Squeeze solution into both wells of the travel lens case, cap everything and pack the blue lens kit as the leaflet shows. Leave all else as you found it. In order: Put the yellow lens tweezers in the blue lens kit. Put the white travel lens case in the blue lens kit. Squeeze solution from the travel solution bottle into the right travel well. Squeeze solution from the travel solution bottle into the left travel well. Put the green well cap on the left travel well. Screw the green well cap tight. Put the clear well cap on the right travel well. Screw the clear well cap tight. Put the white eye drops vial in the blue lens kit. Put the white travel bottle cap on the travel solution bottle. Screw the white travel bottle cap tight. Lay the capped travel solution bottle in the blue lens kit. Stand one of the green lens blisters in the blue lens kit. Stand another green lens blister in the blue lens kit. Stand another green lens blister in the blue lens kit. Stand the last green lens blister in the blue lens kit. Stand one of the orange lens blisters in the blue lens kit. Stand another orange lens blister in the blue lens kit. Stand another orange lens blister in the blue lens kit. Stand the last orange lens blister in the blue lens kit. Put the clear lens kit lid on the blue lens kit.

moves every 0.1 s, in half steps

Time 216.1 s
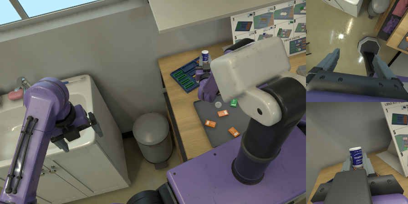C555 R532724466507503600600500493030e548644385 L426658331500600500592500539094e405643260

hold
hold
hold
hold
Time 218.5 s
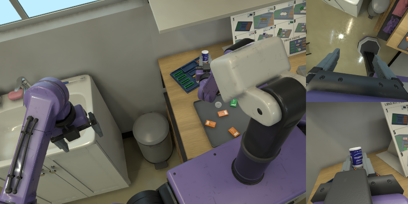C555 R532724466507503600600500493030e548644385 L426658331500600500592500539094e405643260

hold
hold
hold
hold
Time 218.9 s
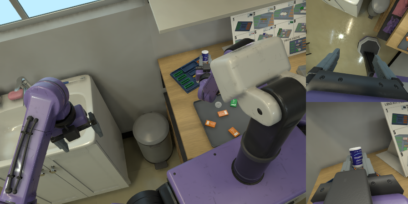C555 R532724466507503600600500493030e548644385 L426658331500600500592500539094e405643260

hold
hold
hold
hold
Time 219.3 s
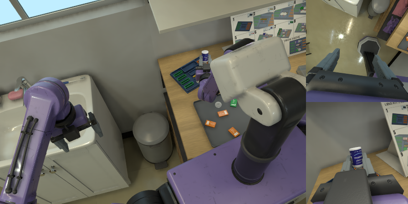C555 R532724466507503600600500493030e548644385 L426658331500600500592500539094e405643260

hold
hold
hold
hold
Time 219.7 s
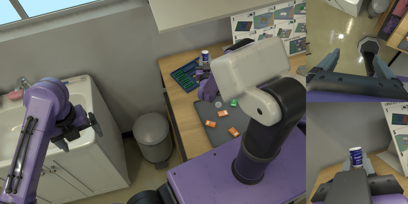C555 R532724466507503600600500493030e548644385 L426658331500600500592500539094e405643260

hold
hold
hold
hold
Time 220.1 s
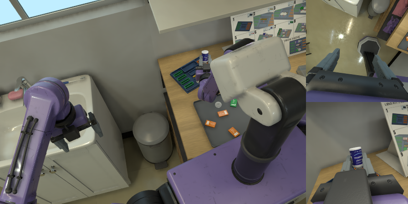C555 R532724466507503600600500493030e548644385 L426658331500600500592500539094e405643260

hold
hold
hold
hold
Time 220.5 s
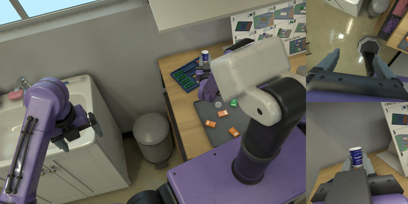C555 R532724466507503600600500493030e548644385 L426658331500600500592500539094e405643260

hold
hold
hold
hold
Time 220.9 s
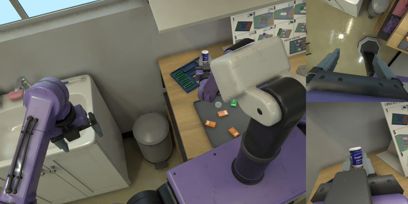C555 R532724466507503600600500493030e548644385 L426658331500600500592500539094e405643260

hold
hold
hold
hold
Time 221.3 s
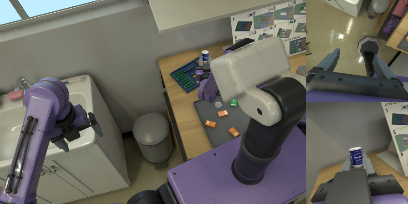C555 R532724466507503600600500493030e548644385 L426658331500600500592500539094e405643260

hold
hold
hold
hold
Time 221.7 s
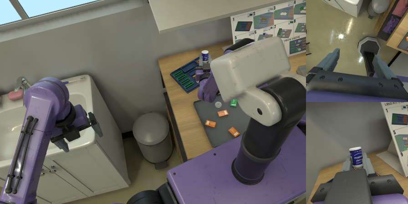C555 R532724466507503600600500493030e548644385 L426658331500600500592500539094e405643260

hold
hold
hold
hold
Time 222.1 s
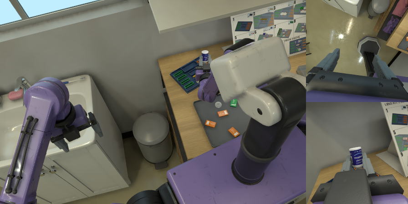C555 R532724466507503600600500493030e548644385 L426658331500600500592500539094e405643260

hold
hold
hold
hold
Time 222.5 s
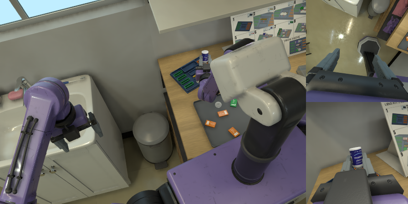C555 R532724466507503600600500493030e548644385 L426658331500600500592500539094e405643260

hold
hold
hold
hold
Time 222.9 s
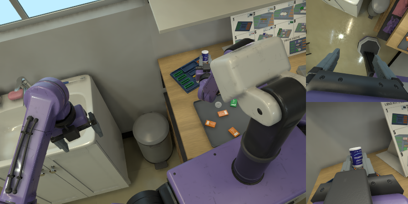C555 R532724466507503600600500493030e548644385 L426658331500600500592500539094e405643260

hold
hold
hold
hold
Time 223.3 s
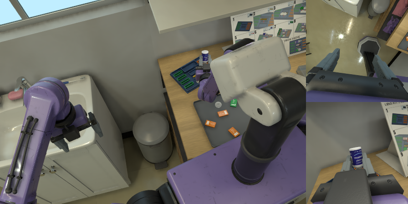C555 R532724466507503600600500493030e548644385 L426658331500600500592500539094e405643260

hold
hold
hold
hold
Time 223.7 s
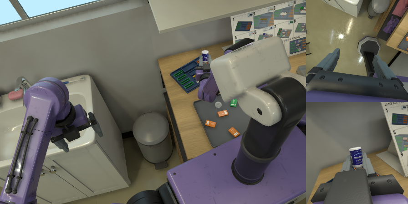C555 R532724466507503600600500493030e548644385 L426658331500600500592500539094e405643260

hold
hold
hold
hold
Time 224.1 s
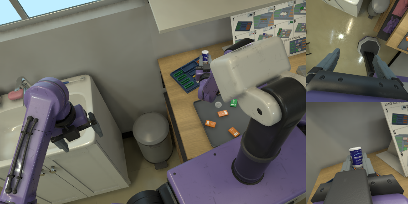C555 R532724466507503600600500493030e548644385 L426658331500600500592500539094e405643260

hold
hold
hold
hold
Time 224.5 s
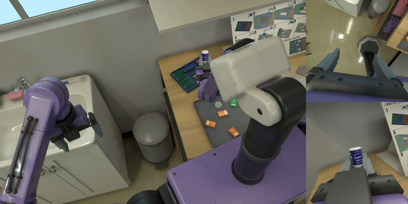C555 R532724466507503600600500493030e548644385 L426658331500600500592500539094e405643260

hold
hold
hold
hold
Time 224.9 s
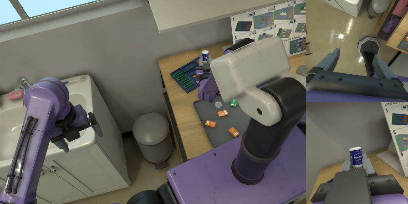C555 R532724466507503600600500493030e548644385 L426658331500600500592500539094e405643260

hold
hold
hold
hold
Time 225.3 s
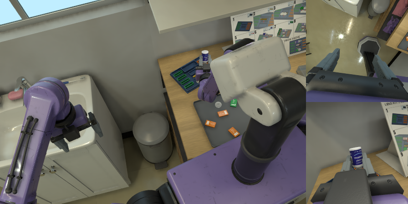C555 R532724466507503600600500493030e548644385 L426658331500600500592500539094e405643260

hold
hold
hold
hold
